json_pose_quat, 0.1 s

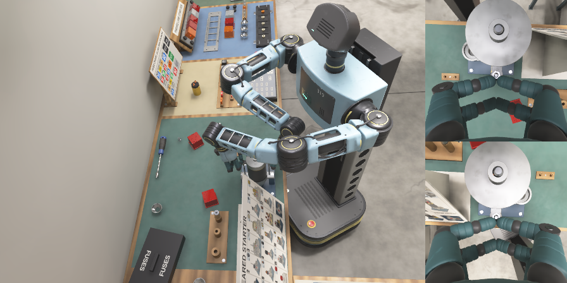R 325 45 954, 27 -14 -95, -44 -90 0, 0, tips 19 -8 109, 19 8 110, -19 4 108, -19 -5 108. L 450 -24 953, -28 15 -95, 47 88 0, 0, tips 19 9 109, 19 -8 109, -19 -4 107, -19 5 107. Base. Camera 696 677 2124, -14 -59 -80, -89 42 -16
{"right": {"position": [0.325, 0.045, 0.954], "rotation": [0.038, 0.962, -0.224, 0.150], "gripper": 0.000, "thumb": [0.019, -0.008, 0.109], "index": [0.019, 0.008, 0.110], "middle": [-0.019, 0.004, 0.108], "ring": [-0.019, -0.005, 0.108]}, "left": {"position": [0.450, -0.024, 0.953], "rotation": [0.153, -0.239, -0.958, -0.037], "gripper": 0.000, "thumb": [0.019, 0.009, 0.109], "index": [0.019, -0.008, 0.109], "middle": [-0.019, -0.004, 0.107], "ring": [-0.019, 0.005, 0.107]}, "base": [0.000, 0.000, 0.000]}

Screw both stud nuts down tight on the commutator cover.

{"right": {"position": [0.326, 0.047, 0.953], "rotation": [0.040, 0.949, -0.275, 0.151], "thumb": [0.019, 0.007, 0.094], "index": [0.019, -0.014, 0.087], "middle": [-0.019, -0.015, 0.088], "ring": [-0.019, 0.013, 0.089]}, "left": {"position": [0.449, -0.024, 0.953], "rotation": [0.152, -0.241, -0.958, -0.037], "thumb": [0.019, -0.007, 0.095], "index": [0.019, 0.013, 0.086], "middle": [-0.019, 0.014, 0.088], "ring": [-0.019, -0.013, 0.088]}}
